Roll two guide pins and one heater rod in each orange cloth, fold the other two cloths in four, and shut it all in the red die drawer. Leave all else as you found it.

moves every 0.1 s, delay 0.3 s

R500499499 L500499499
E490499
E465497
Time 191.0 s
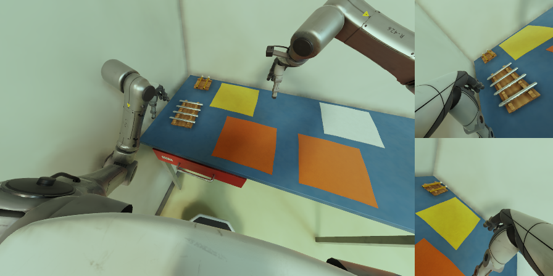C554 R565581374500600500522500598104t509490633i525612635m507613635r489613631e628543295 L447606371500600500477500403104t509510633i525388635m507387635r489387631e417626301 E513554

E431494
E400491
E382489
E383490
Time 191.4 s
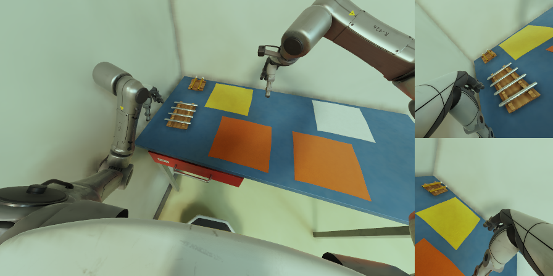C554 R554581378500600500514500599104t509490633i525612635m507613635r489613631e623544304 L437606366500600500485500401104t509510633i525388635m507387635r489387631e412626295 E508553

E403492
E437495
hold
hold
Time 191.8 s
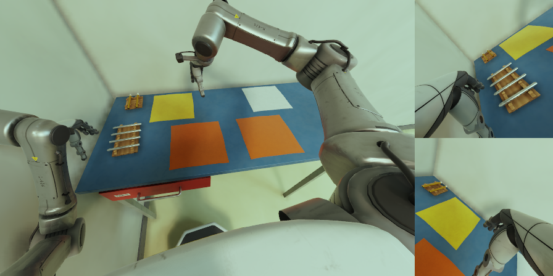C551 R481582385500600500467500594104t509490633i525612635m507613635r489613631e576544351 L382607321500600500532500405104t509510633i525388635m507387635r489387631e393626246 E481551

hold
hold
hold
hold
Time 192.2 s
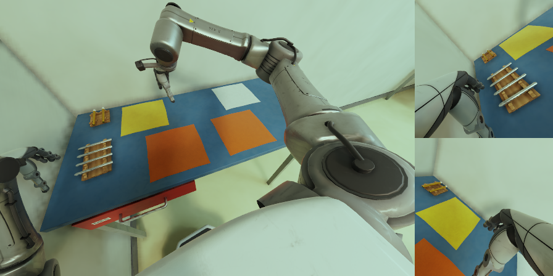C550 R456582380500600500453500588104t509490633i525612635m507613635r489613631e555545361 L369608301500600500546500411104t509510633i525388635m507387635r489387631e391627228 E472550

hold
R501496499e499498500 L501496499e500496501
R501489499e499491500 L501489499e500490501
R501481499e499484500 L501481499e500482501
R501476498e498479500 L501476499e499477502
R501472498e498476500 L501471499e497475504
R501474499e498478500 L500474499e498476503
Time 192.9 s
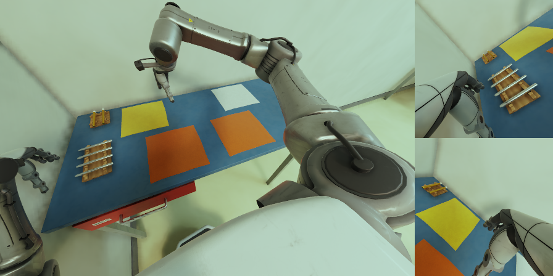C550 R456582380500600500452500588104t509490633i525612635m507613635r489613631e555545361 L369607301500600500547500412104t509510633i525388635m507387635r489387631e392628228 E472550

R501476500e498479500 L500477499e499478502
R500480499e498481500 L501480499e500480500
R500479499e498481500 L501479499e500479501
R501478499e498481500 L501478499e500479501
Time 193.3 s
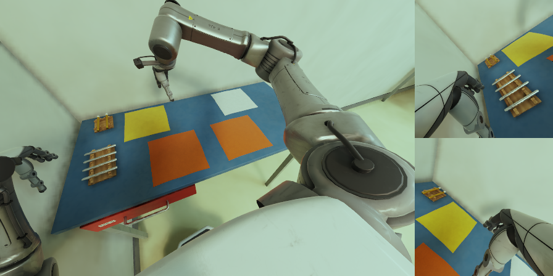C550 R456581380500600500453500588104t509490633i525612635m507613635r489613631e555545361 L369606301500600500547500412104t509510633i525388635m507387635r489387631e391627229 E472550

R501479499e499481500 L501479499e500479500
R501479499e499480500 L501479499e500479500
R501481499e499481500 L500481499e501480499
R501486499e499485500 L500486499e503483497
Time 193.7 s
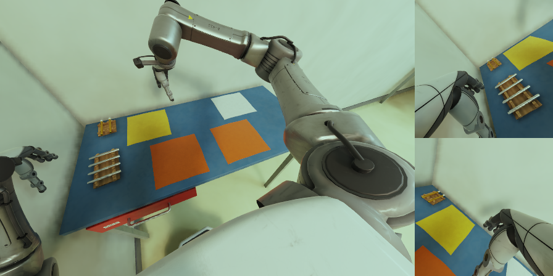C550 R456580380500600500453500588104t509490633i525612635m507613635r489613631e555545361 L369606301500600500547500412104t509510633i525388635m507387635r489387631e391627229 E472550

R501493498 L501493499
hold
hold
hold
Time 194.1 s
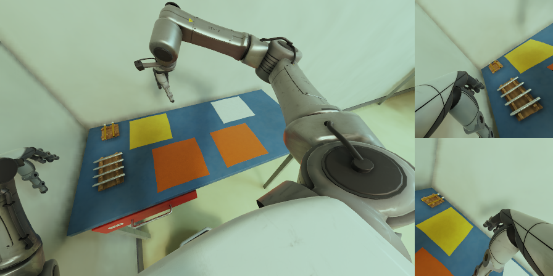C550 R456582380500600500453500588104t509490633i525612635m507613635r489613631e555545361 L369608301500600500547500412104t509510633i525388635m507387635r489387631e391627228 E472550

hold
R501499499 B501500499
B505497491
B513491477
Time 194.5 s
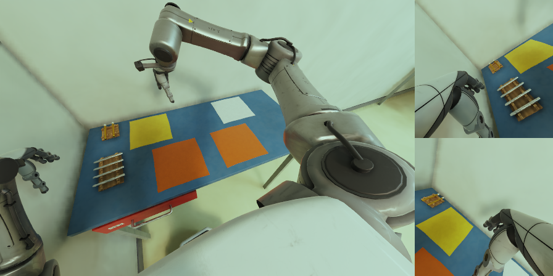C550 R456582380500600500452500588104t509490633i525612635m507613635r489613631e555545361 L369608301500600500547500412104t509510633i525388635m507387635r489387631e392627228 E472550

B522484462
B530478448
B535473438
B538471432
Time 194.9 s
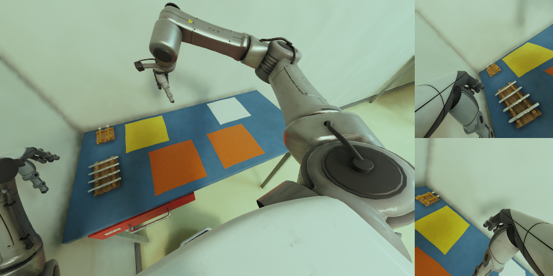C550 R456582381500600501452500588104t509490633i525612635m507613635r489613631e554545363 L369608302500600501547501412104t509510633i525388635m506387635r489387631e392627228 E472550

B539470430
B537472433
B533475441
B527480451
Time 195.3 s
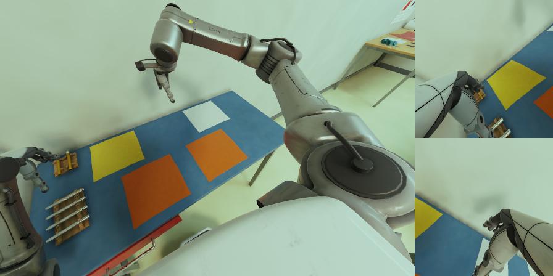C551 R456583380500600500453500588104t509490633i525612635m507613635r489613631e552545359 L369608301500600500547500412104t509510633i525388635m507387635r489387631e392627222 E472550

B520486465
B510493481
hold
hold
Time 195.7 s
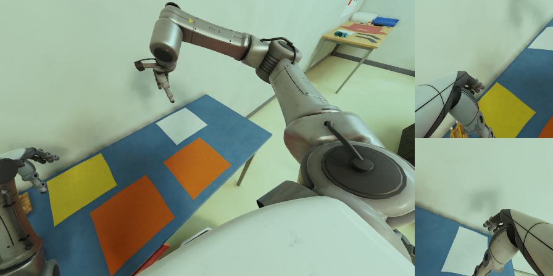C551 R456582379500600499453500588104t509490633i525612635m507613635r489613631e553544359 L369607300500600500547500412104t509510633i525388635m507387635r489387631e391627224 E472550

hold
hold
hold
hold
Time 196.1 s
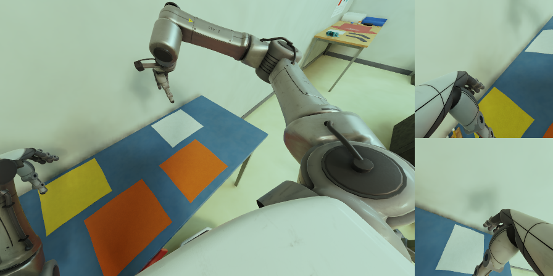C550 R456582379500600500452500588104t509490633i525612635m507613635r489613631e556544362 L369607300500600500547500412104t509510633i525388635m507387635r489387631e392627229 E472550

hold
hold
hold
hold
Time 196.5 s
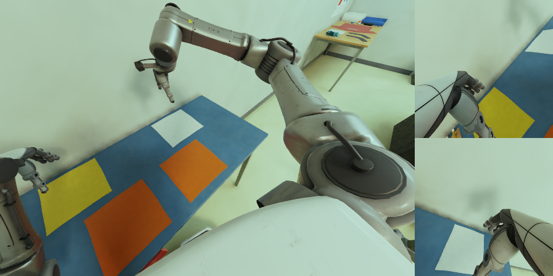C550 R456583380500600500452500588104t509490633i525612635m507613635r489613631e555545360 L369607300500600500547500412104t509510633i525388635m507387635r489387631e391627228 E472550

E510500
E533501
E566502
E599504
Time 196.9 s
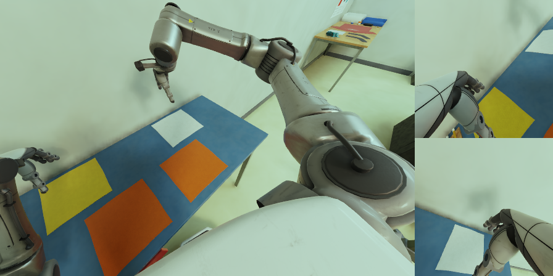C550 R456582380500600500453500588104t509490633i525612635m507613635r489613631e556545361 L369607301500600500547500412104t509510633i525388635m507387635r489387631e392627229 E472550

E623505
E633505
E628505
E608504
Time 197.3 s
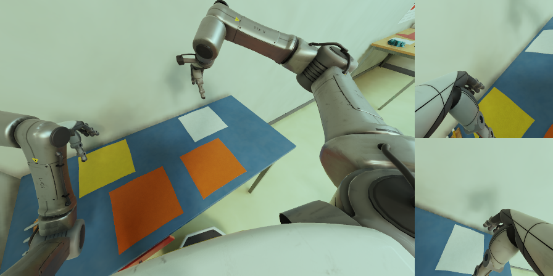C551 R501582386500600500480500598104t509490633i525612635m507613635r489613631e590544340 L395607335500600500520500402104t509510633i525388635m507387635r489387631e396627260 E488551

E575503
hold
hold
hold
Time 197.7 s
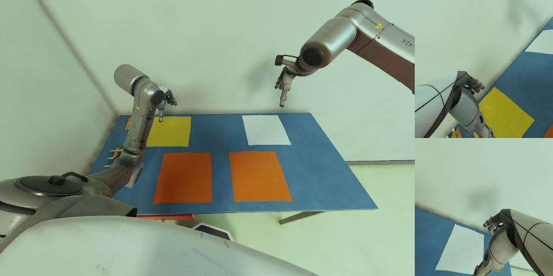C552 R579582366500600500531500595104t509490633i525612635m507613635r489613631e634544281 L462607375500600500468500405104t509510633i525388635m507387635r489387631e425626309 E519552

hold
hold
hold
hold
L483504508501507501500t500497501i500503501m500503500r500504500e467491500
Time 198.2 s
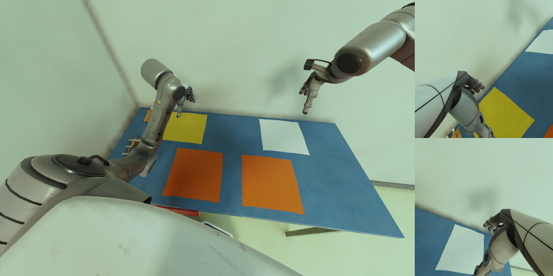C552 R592582358500600500540500592104t509490633i525612635m507613635r489613631e638544268 L476607378500600500459500409104t509510633i525388635m507387635r489387631e433626316 E524552

L466509518501513503500t501493501i500507501m500507500r500507500e434480498
L458511521501516503500t502490500i500510500m500510500r500510500e426472495
L459512520501516502500t502489500i500510500m500511500r500510500e445476493
L462512519501516502500t501491499i500509499m500511500r500511500
L465511519501516502500t501491500i500509500m500511500r500511500
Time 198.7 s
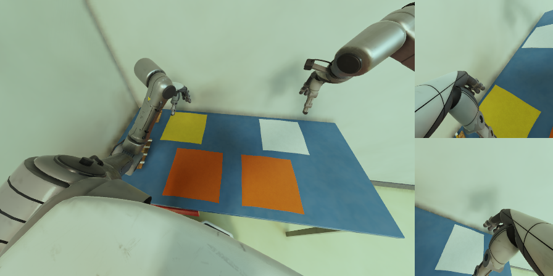C552 R592582358500600500540500592104t509490633i525612635m507613635r489613631e638544268 L467609383497600501448499415096t509505634i525393636m506392635r489392631e419622315 E524552

L467512518501516503500t502491500i500510500m500511500r500511500
L468513517501516503500t502490500i500511500m500511500r500511500
L469513516501516503500t502489500i500511500m500511500r500511500
L471512516502515503500t502489500i500511500m500511500r500511500
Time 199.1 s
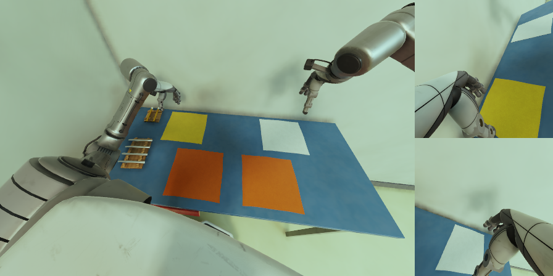C552 R592581358500600500540500592104t509490633i525612635m507613635r489613631e638544268 L451615392494600503429498430071t511493634i525405635m506406635r489406631e401614312 E524552

L473513515502515503500t502490500i500511500m500511500r500511500
L475513514501516503500t501491500i500505500m500505500r500505500e497489508
L476513514501516504500t500498500i500505500m500505500r500505500
L478514514501516504500t500498500i500503500
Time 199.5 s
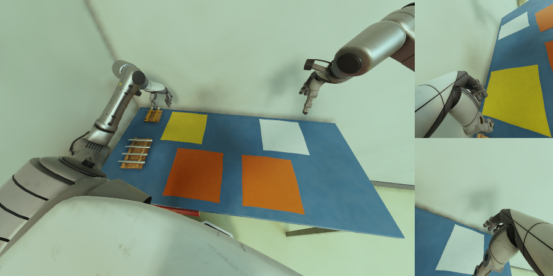C552 R592581358500600500540500592104t509490633i525612635m507613635r489613631e639544268 L437622400490599507413495451042t514479634i525421636m506421635r489421631e393607313 E524552

L479514513501516503500t500498500
L480513512501515503500t501490498i500506498m500502499
L482514511501513503500t500501500i500501500m500501500
L484514511501511503500t500501500
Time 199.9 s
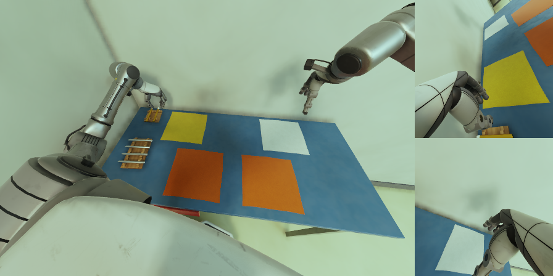C552 R592582358500600500540500592104t509490633i525612635m507613635r489613631e638544268 L428628406488599510405491470033t514475634i525425636m506426635r489426631e392603316 E524552

L485515510500509503500t500492498i499504499m500503499
L486516510500509504500t500501501i500499500m500499500
L488516509500509504500t500497500i500502500m500501500
L490515508500508503500t499505502i501496501m500498501
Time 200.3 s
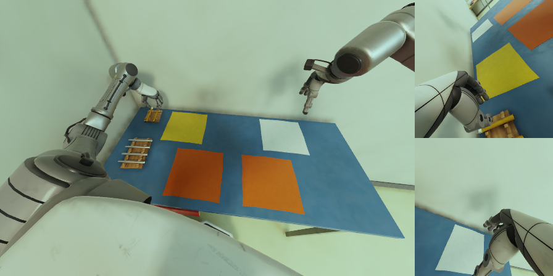C552 R592582358500600500540500592104t509490633i525612635m507613635r489613631e639544268 L420635412486598513402488488030t515473634i525427635m506427635r489426631e393598320 E524552

L494508504500505502500
hold
hold
L501498498
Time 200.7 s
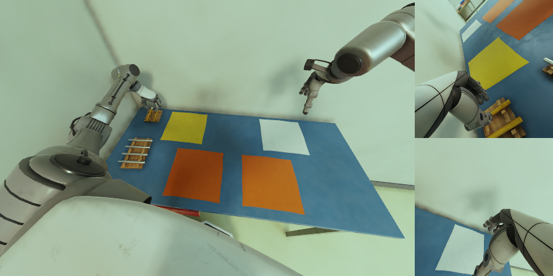C552 R592582358500600500540500592104t509490633i525612635m507613635r489613631e638544268 L414642416483598514401483501028t515472634i525427635m506427635r489426631e397594327 E524552

L501501499
L502511503
L504521507
L504523506500501500500
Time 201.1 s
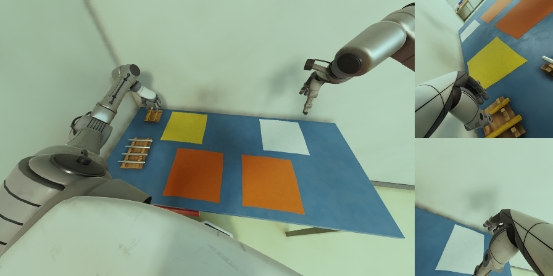C552 R592581358500600500540500592104t509490633i525612635m507613635r489613631e639544268 L414642417483598514402483501030t515472635i525426635m506427635r489426631e397594327 E524552

L503519503
L502514501
L501512500
L500509499
